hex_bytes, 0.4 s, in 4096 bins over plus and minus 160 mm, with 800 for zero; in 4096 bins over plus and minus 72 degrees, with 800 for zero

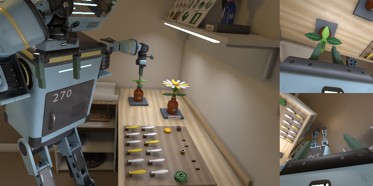R -221 213 614, 0 100 0, -56 0 -83, 110. L 42 483 1650, -1 100 0, 17 0 -98, 35. Base. Camera 733, 3 36 93, 100 -7 0

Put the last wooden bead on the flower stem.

8008008008008008000008DFCAC5F3800800800AF2800800800
